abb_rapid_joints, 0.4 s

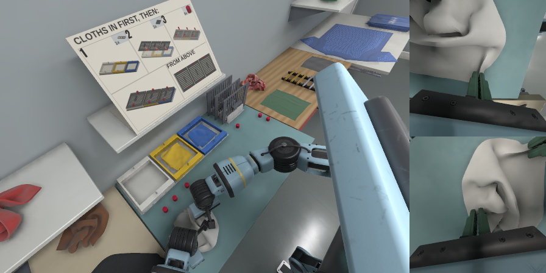R joints 102 -12 -96 56 83 -81 -96, 501 120 22, 0 1 -100, 26 97 1, 6. L joints 85 53 -77 112 71 -87 -44, 442 257 14, 0 0 -100, -98 21 0, 2. Torso joints 435. Base. Camera 281 257 821, 50 -42 -76, -72 -69 -9
T_ROB_R: MoveAbsJ [101.9,-11.8,-95.8,56.4,82.6,-80.7,-95.8], vmax, fine, tool0;
T_ROB_R: g_MoveTo 6.0;
T_ROB_L: MoveAbsJ [85.2,53.0,-77.3,112.0,70.6,-87.0,-44.5], vmax, fine, tool0;
T_ROB_L: g_MoveTo 2.4;
Set_torso [434.6];
Set_base [0.0,0.0,0.0];

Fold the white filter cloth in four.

T_ROB_R: MoveAbsJ [101.8,-8.3,-95.4,61.8,81.8,-79.3,-93.5], vmax, fine, tool0;
T_ROB_R: g_MoveTo 31.0;
T_ROB_L: MoveAbsJ [85.0,53.0,-77.4,111.8,70.5,-86.9,-44.6], vmax, fine, tool0;
T_ROB_L: g_MoveTo 0.8;
Set_base [0.2,0.0,0.0];
